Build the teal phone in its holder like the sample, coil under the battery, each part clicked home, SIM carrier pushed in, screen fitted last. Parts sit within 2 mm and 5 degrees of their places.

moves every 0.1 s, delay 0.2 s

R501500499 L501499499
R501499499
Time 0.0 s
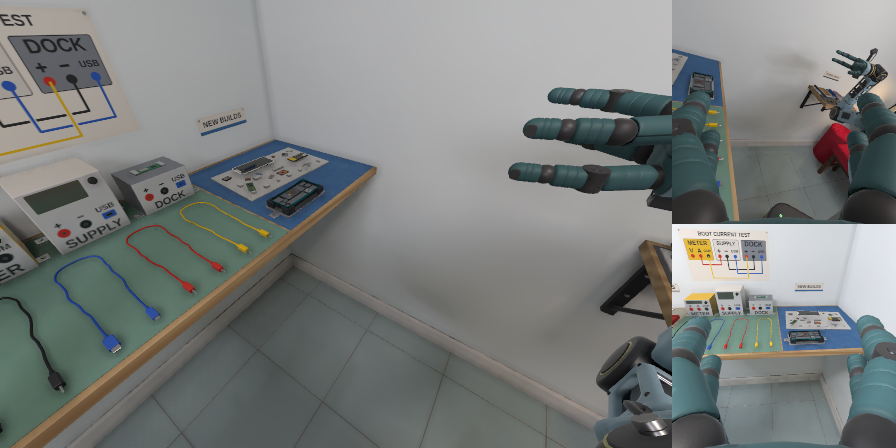C537 R550519315423507563563497577112t519434631i519566631m481566631r481434631e603590285 L397523295584507553552460424112t519566631i519434631m481434631r481566631e379580230 E483538

R500496499e500496500 L500496499e500496500
R500491499e500492500 L500491499e500492500
R500486499e499487500 L500486499e500486500
R501481498e499482500 L501481499e500482500
R501477498e499478500 L501477499e500477500
R501472499e501473500 L501472499e500473501
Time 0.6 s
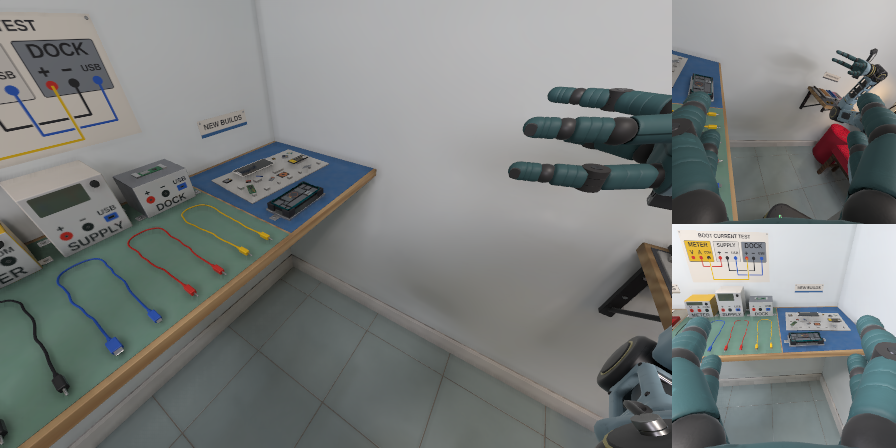C537 R550519315423507563563497577112t519434631i519566631m481566631r481434631e603590285 L397523295584507553551460424112t519566631i519434631m481434631r481566631e379580230 E483538

R500468499e503469500 L500468499e499470501
R500467499e503467500 L500467499e499469501
R501467499e503467500 L500467498e499469501
R501470499e501470500 L501469498e500471501
R501471499e500472500 L501471499e500472500
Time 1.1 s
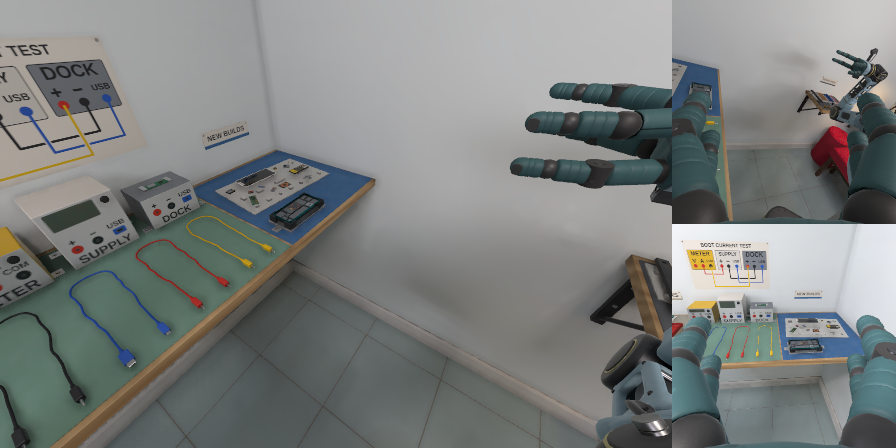C537 R550518315423507563563497577112t519434631i519566631m481566631r481434631e604589285 L397522295584507553551460424112t519566631i519434631m481434631r481566631e379579230 E483538

R500472499e499473500 L501472499e500473500
R500472499e499473500 L501472499e500472500
R500472498e500473500 L500472499e500472500
R501473498e499474500 L500473499e500473500
R501472499e500473500 L500472499e500473500
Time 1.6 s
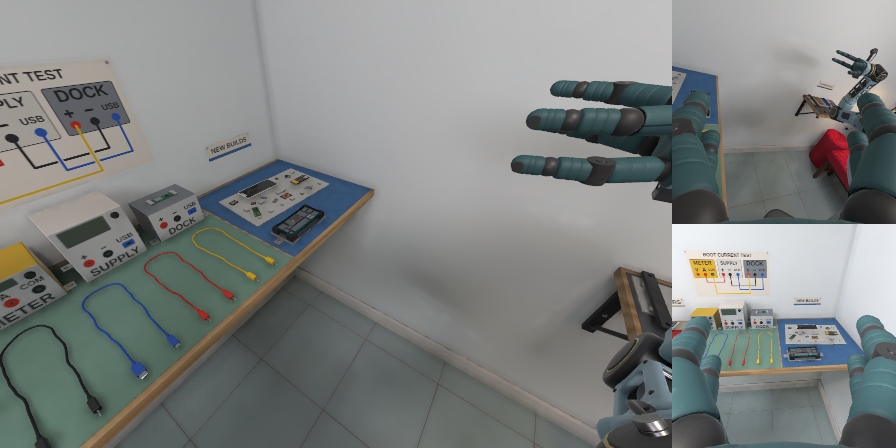C537 R550517315423507563563497577112t519434631i519566631m481566631r481434631e604590285 L397521295584507553552460424112t519566631i519434631m481434631r481566631e379580230 E483538

R501473499e499474500 L501473498e500473500
R501472499e500473500 L501471498e500473501
R501473499e500474500 L501472499e500473500
R501473499e500474500 L501473499e500474500
R500473499e500473500 L501473499e500473500
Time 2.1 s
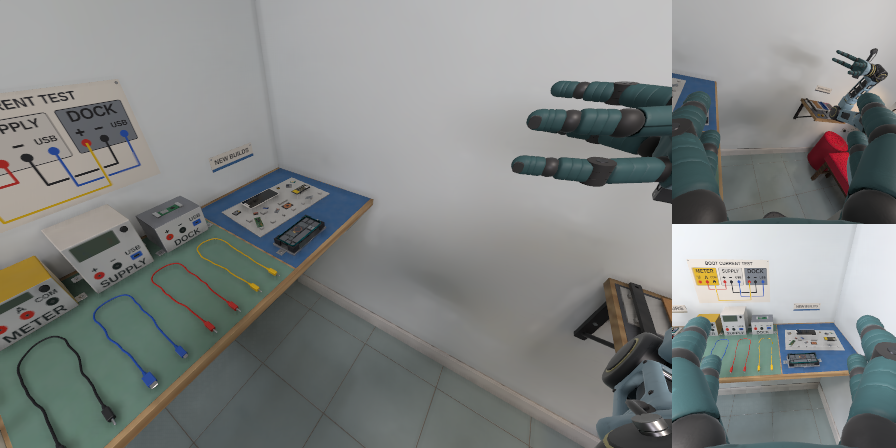C537 R550517315423507563563497577112t519434631i519566631m481566631r481434631e604590285 L397521295584507553552460424112t519566631i519434631m481434631r481566631e379580230 E483538

R500473498e499474500 L500473499e500474500
R500473498e500473500 L500472499e500473501
R501474498e500475500 L500474499e500474500
R501475499e500476500 L501475498e500475500
R501474499e500475500 L501474498e500475500
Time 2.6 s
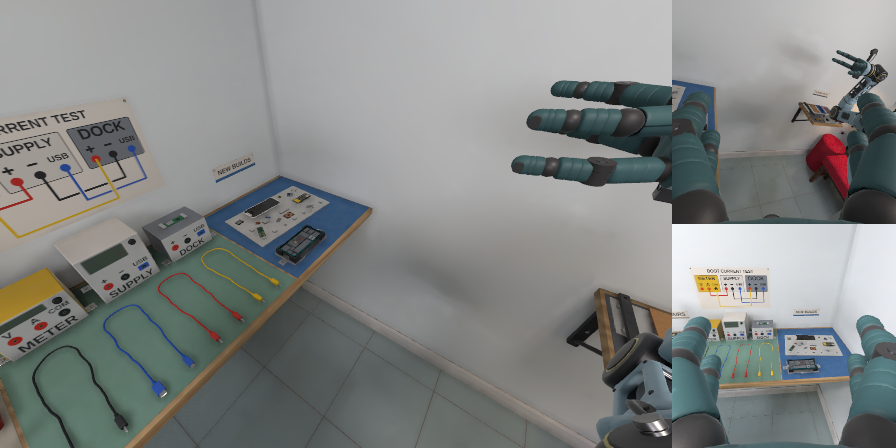C537 R550517315423507563563497577112t519434631i519566631m481566631r481434631e604589285 L397521295584507553551460424112t519566631i519434631m481434631r481566631e379580230 E483538

R501474499e500474500 L501474498e500474501
R501473499e500474500 L501473499e500474501
R500474499e499475500 L501474499e500475500
R500474499e499475500 L501474499e500474500
R500473498e500474499 L500473499e500473500
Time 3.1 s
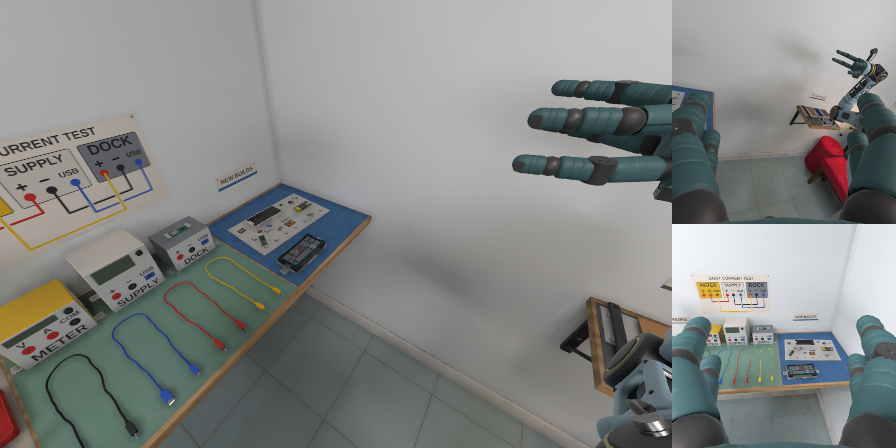C537 R550517315423507563563497577112t519434631i519566631m481566631r481434631e604589285 L397521295584507553551460424112t519566631i519434631m481434631r481566631e379580230 E483538

R501473498e500474499 L500473498e500473500
R501473498e500474500 L500473498e500473500
R501474499e499475500 L501474498e500474500
R501476499e498477500 L501476499e501475500
R501479499e495481499 L501479499e502478499
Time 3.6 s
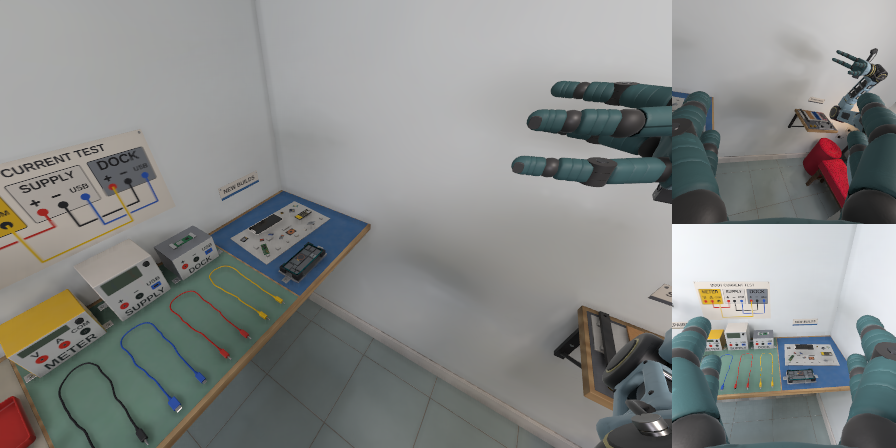C537 R550517315423507563563497577112t519434631i519566631m481566631r481434631e604590285 L397522295584507553551460424112t519566631i519434631m481434631r481566631e379580230 E483538

R501484498e496485499 L501484499e501483499
R500489498e498490500 L501489499
hold
hold
hold
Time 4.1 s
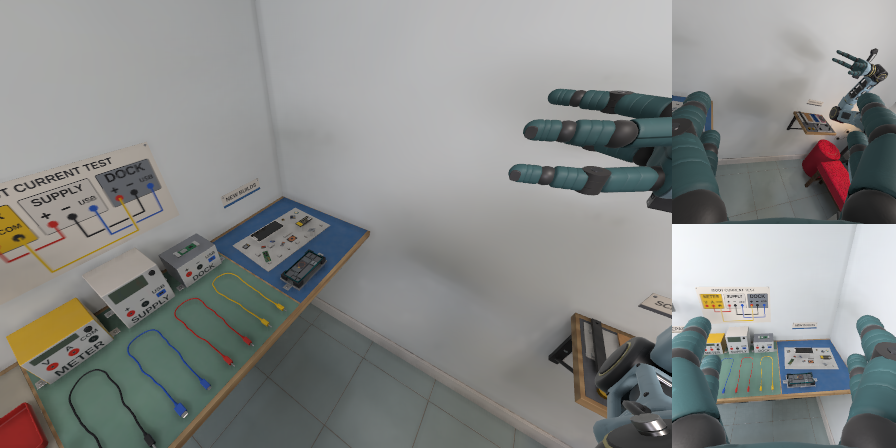C537 R550519315423507563563497577112t519434631i519566631m481566631r481434631e603591285 L397523295584507553552460424112t519566631i519434631m481434631r481566631e379581230 E483538

R501499499
R500499498500499501500
R496496496499497503500
R489492492496492507500
R481486486493486513500e502497500
R474480479488479519500e502496500
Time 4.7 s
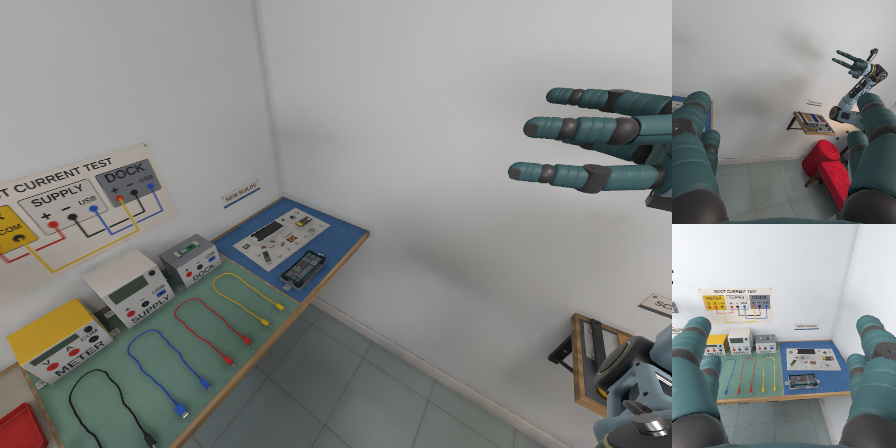C537 R550519315422507562562498578112t519434631i519566631m481566631r481434631e603591285 L397523295584507553552460424112t519566631i519434631m481434631r481566631e379580230 E483538

R469474471481473524500e503496500
R469466464474466530500e501495502 L500499498
R472457460465459534500e502494503
R481449460454453538500e501494504
R492440466443447540500e501494504
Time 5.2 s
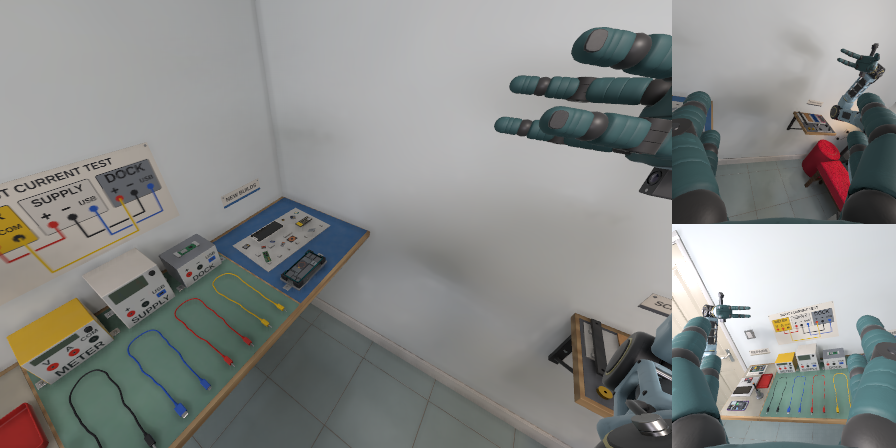C537 R537508304406491531527534590112t519434631i519566631m481566631r481434631e604588285 L397523295584507554552460424112t519566631i519434631m481434631r481566631e379580230 E483538

R506434480432442541500e501494504
R520431503422438541500e501494504
R530435534412435541500
R534447570404432541500
R530471605398432543500
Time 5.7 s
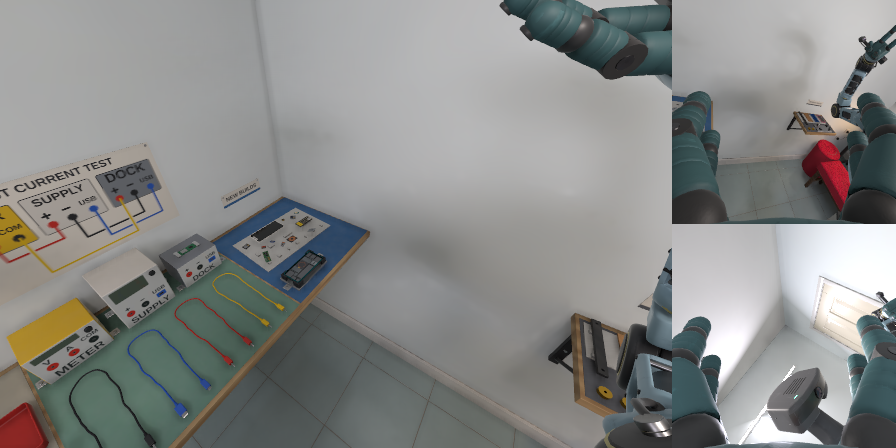C537 R537481294419442489441580513112t519434631i519566631m481566631r481434631e605585287 L397523295584507554552460424112t519566631i519434631m481434631r481566631e379580230 E483538

R519503629393432545500
R498534627393432544500
R474556604397432542500
R451572573402435539500
R436586546404441535500
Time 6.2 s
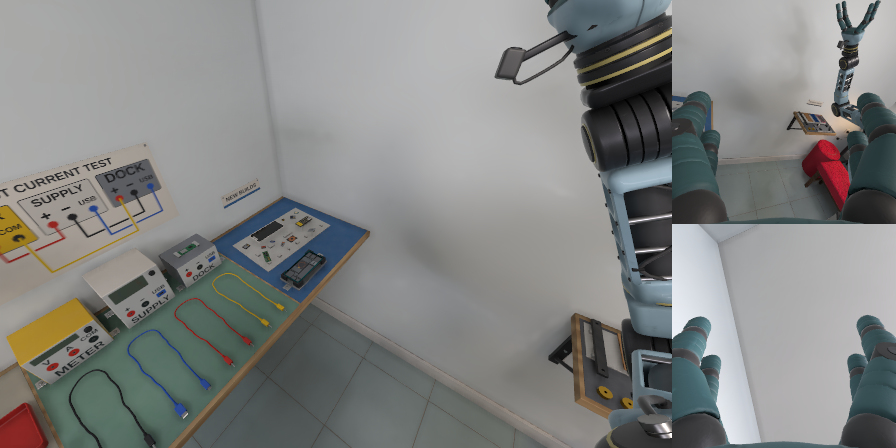C537 R545476339456421543479462410112t519434631i519566631m481566631r481434631e606581288 L397523295584507554552460424112t519566631i519434631m481434631r481566631e379580229 E483538

R435608533401454530500
R455630533400474521500
R483644533405494511500
R508645525413509501500e501499500
R523635509423516495500e499501500
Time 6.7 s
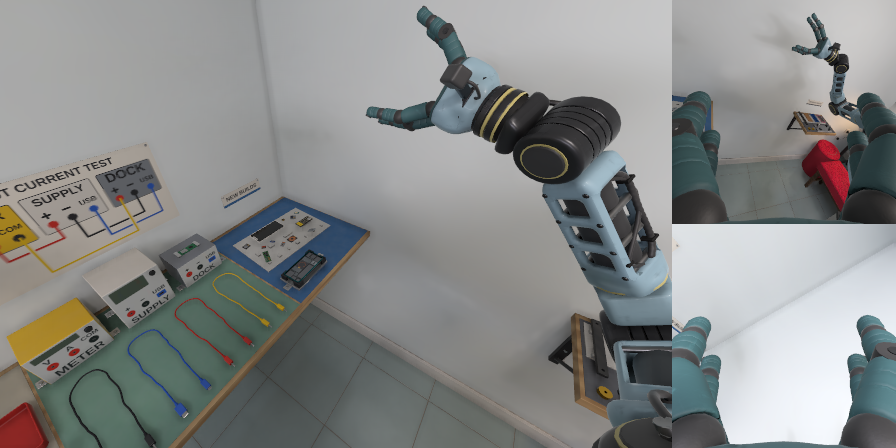C537 R522519361435492576546417530112t519434631i519566631m481566631r481434631e603580293 L397523295584507554552460424112t519566631i519434631m481434631r481566631e380580229 E483538

R530618492432519492500e498502501
R531599479441519490500e497502502
R530581473450518489500e497502502
R527563471459515489500e496502503
R523546474468513490500
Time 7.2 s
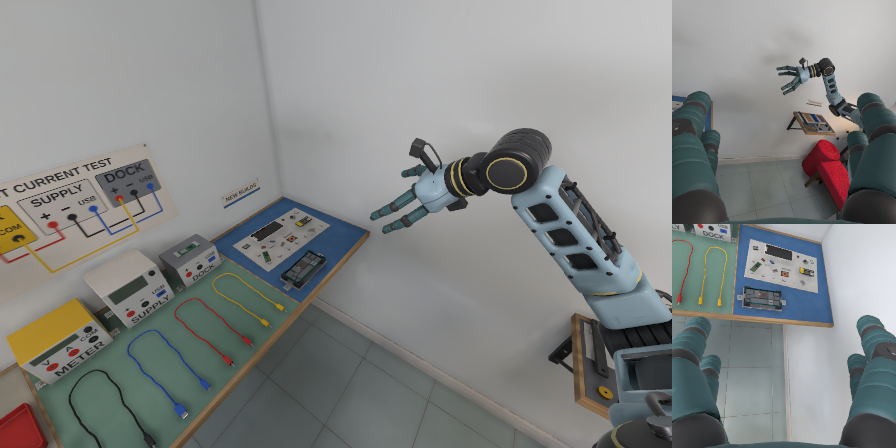C537 R532573362453569555557476578112t519434631i519566631m481566631r481434631e603581291 L397523295584507553552460424112t519566631i519434631m481434631r481566631e379580229 E483538

R518532479476509492500
R512519486485506494500
R507509492492503497500
hold
hold
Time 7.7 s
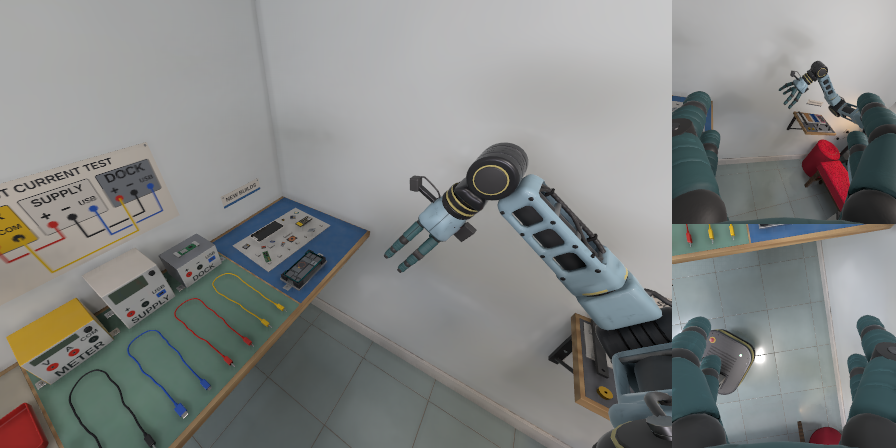C537 R540591353469591529568500573112t519434631i519566631m481566631r481434631e603582291 L397523295584507553551460424112t519566631i519434631m481434631r481566631e379580229 E483538

hold
hold
hold
R501499498
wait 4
B503499502
B508496507
B514492512
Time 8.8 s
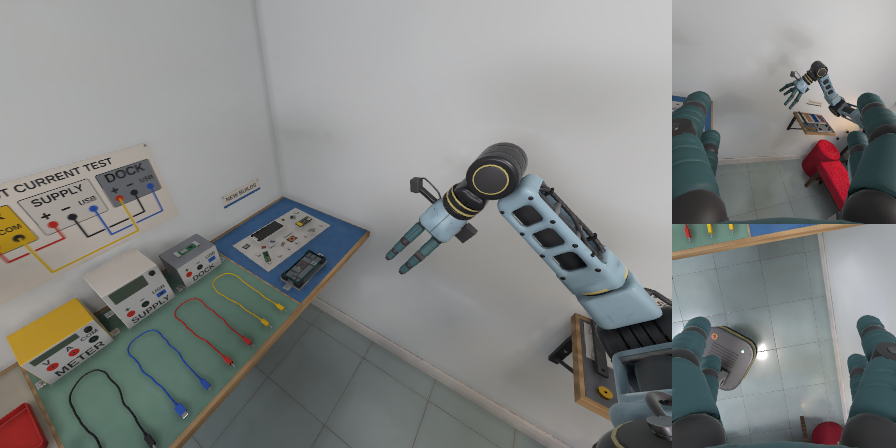C537 R540591352470591528568500573112t519434631i519566631m481566631r481434631e603581292 L397523295584507553551460424112t519566631i519434631m481434631r481566631e379580229 E483538

B521489517
B527486522
B533484527
B538481532
R501500499 B543479536
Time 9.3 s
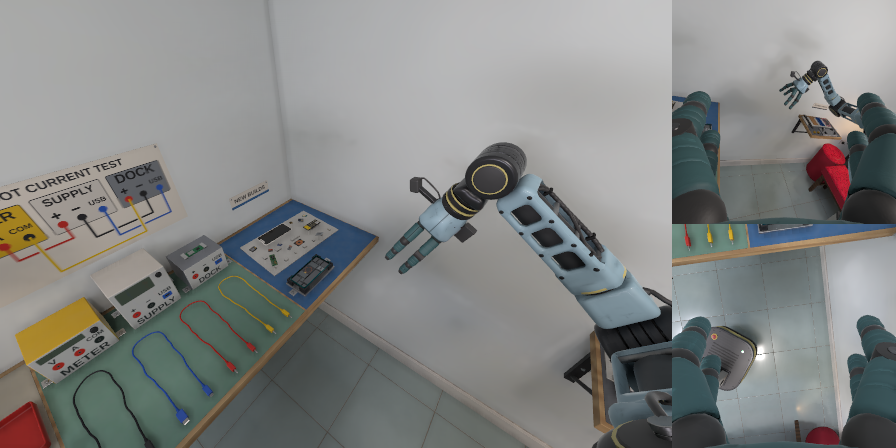C537 R540591353470591528568500573112t519434631i519566631m481566631r481434631e603582293 L397523295584507554552460424112t519566631i519434631m481434631r481566631e379580231 E483538

B547477539
B550476542
B553474544
B556473547
B559472548
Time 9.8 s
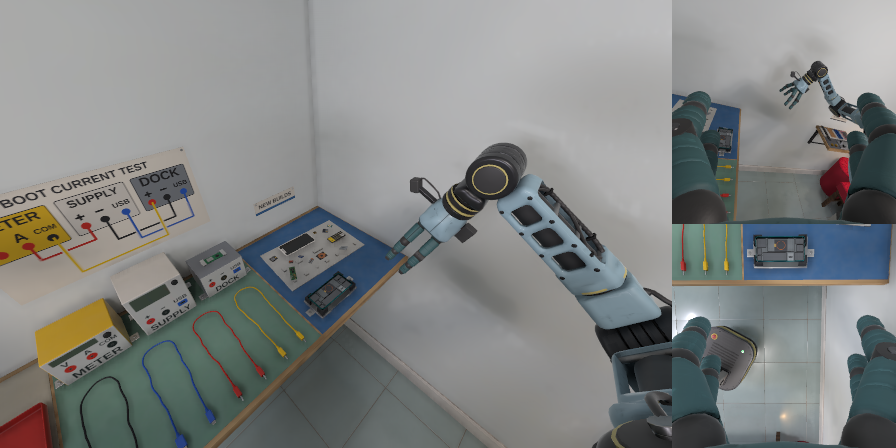C537 R540591353470591528568500573112t519434631i519566631m481566631r481434631e602582297 L397523295584507554552460424112t519566631i519434631m481434631r481566631e380580231 E483538

B560472549
B560472549
B559472549
B558472548
B556473547
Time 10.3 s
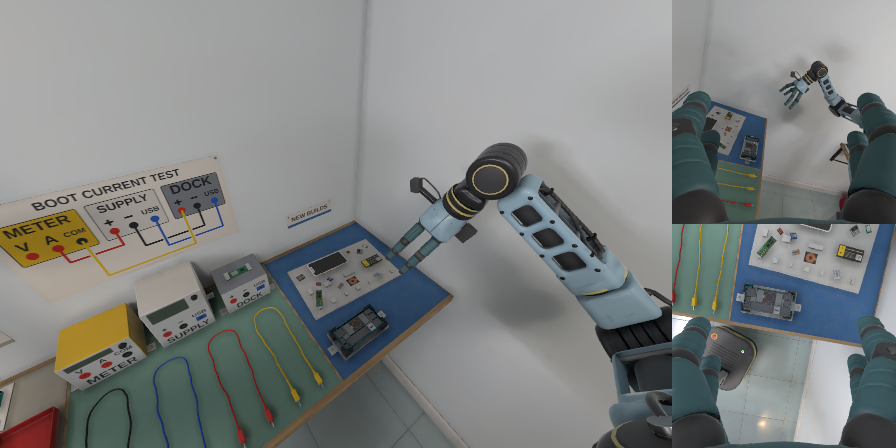C537 R540591352470591527568500573112t519434631i519566631m481566631r481434631e602581297 L397523295584507554552460424112t519566631i519434631m481434631r481566631e379580230 E483538

B554474545
B551476542
B547477539
B543479536
B538481532
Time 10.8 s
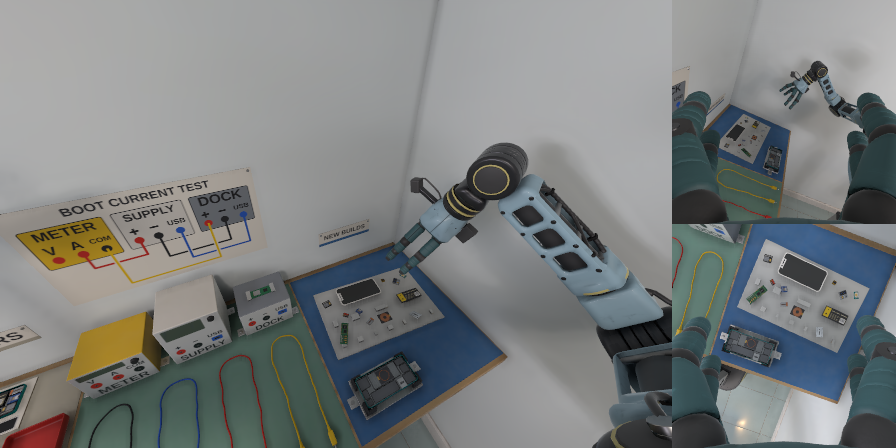C537 R540591352470591527568500573112t519434631i519566631m481566631r481434631e603581291 L397523294584507554552460424112t519566631i519434631m481434631r481566631e379580229 E483538

B533484527
B527487522
B521489518
B515492513
B508496507
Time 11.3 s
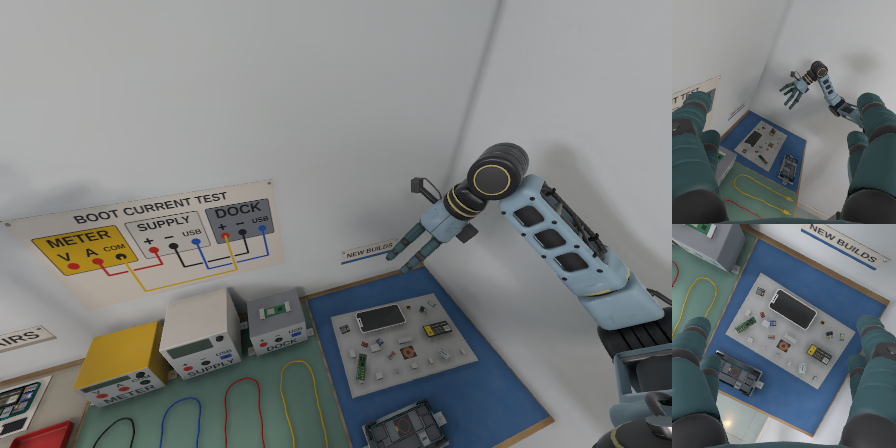C537 R541591352470591527568500573112t519434631i519566631m481566631r481434631e603581290 L397523294584507553552460424112t519566631i519434631m481434631r481566631e379580228 E483538

hold
hold
E500501
E493514
E480541
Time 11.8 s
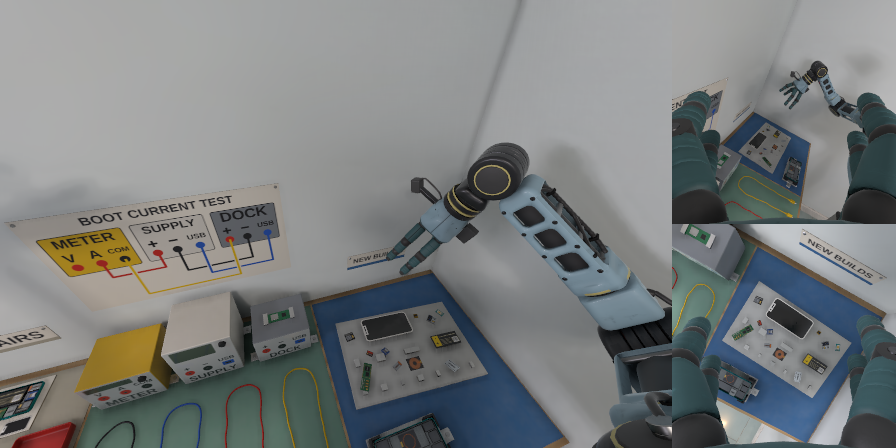C537 R541591352470591528568500573112t519434631i519566631m481566631r481434631e603581291 L397523294584507553552460424112t519566631i519434631m481434631r481566631e379580229 E483538

E465569
E458584
E463575
hold
hold
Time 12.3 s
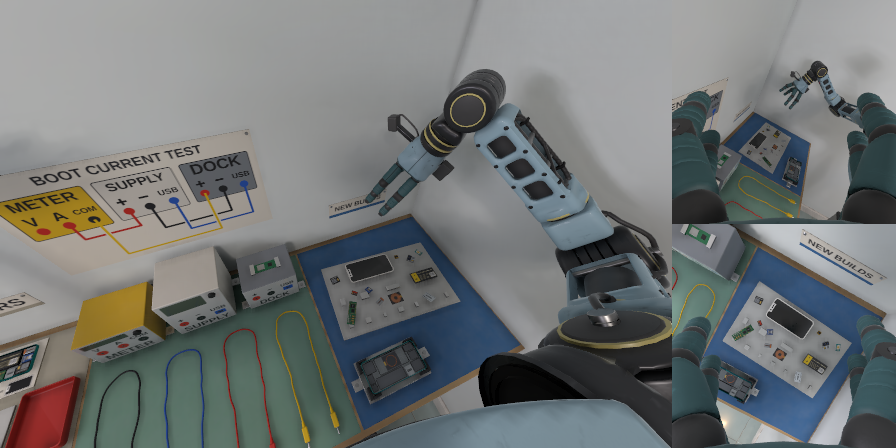C550 R526587359467591524560500580112t519434631i519566631m481566631r481434631e596577305 L390519286578507563560460430112t519566631i519434631m481434631r481566631e380576218 E476551

hold
hold
hold
hold
hold
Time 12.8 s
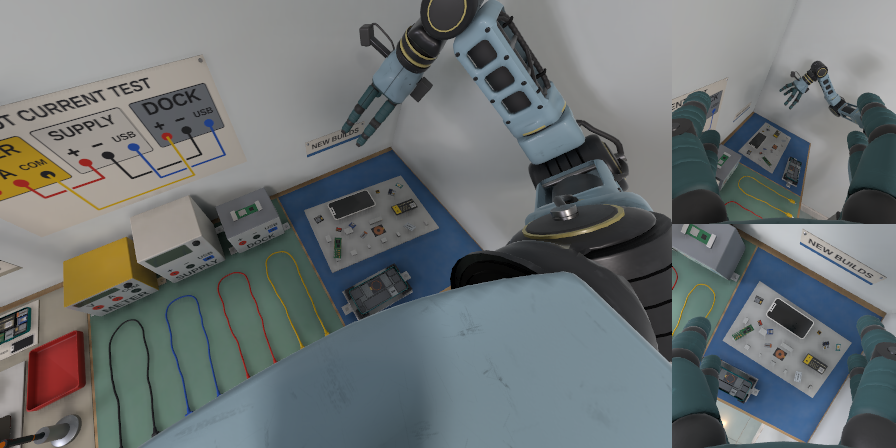C560 R516584363465591521553500585112t519434631i519566631m481566631r481434631e589574316 L386516279573507568565460435112t519566631i519434631m481434631r481566631e382573212 E472560

hold
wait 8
R501507499t500508500i500492500m500492500r500508500
R502515499500501500500t500512500i500488500m500488500r500512500
R502525498500502500500t500512500i500489500m500488500r500512500
R503532497500503500500t500511500i500489500m500489500r500511500
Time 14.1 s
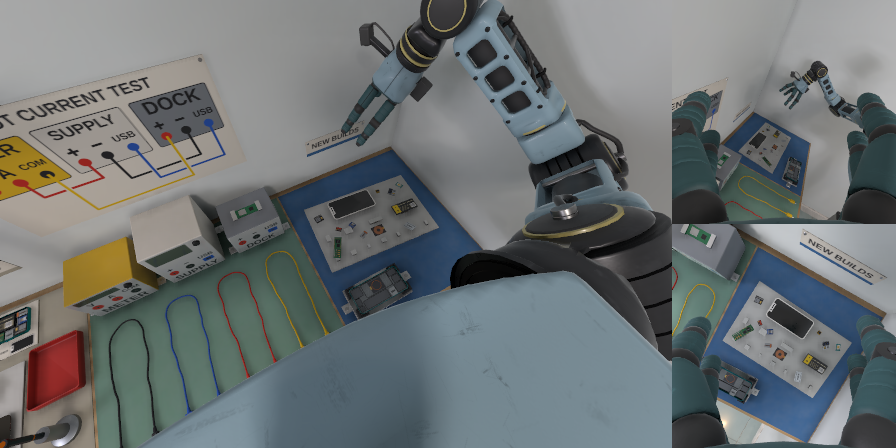C560 R516584363465591521553500585112t519436631i519565631m481565631r481435631e590574315 L386516279573507569565460435112t519566631i519434631m481434631r481566631e382573212 E472560

R504541495501505500500t500511500i500489500m500489500r500511500
R506547495501506500500t500511495i500489498m500489497r500511497
R507550494501508500500t500511489i500489493m500489492r500511492
R508551493501509500500t500516482i500488486m500487486r500513486
R508551492501511501500t500514485i500484483m500485483r500515483
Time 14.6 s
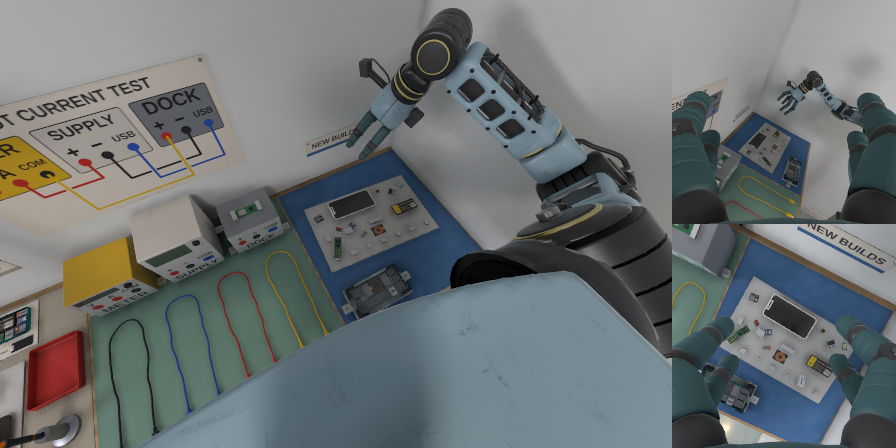C560 R517599363467591524558500582076t519455631i519547631m481547631r481453631e594578309 L386516279573507568565460435112t519566631i519434631m481434631r481566631e382573212 E472560

R509551492502512501500t500511489i500487486m500487486r500513486
R510551492502513501500t500504496i500490489m500491490r500509490
R510551492502513501500t500502498i500497496m500496496r500504496
R510551491502513501500t500501498i500498497m500498497r500502497
R510551491502513501500t500502499i500498499m500498499r500502499
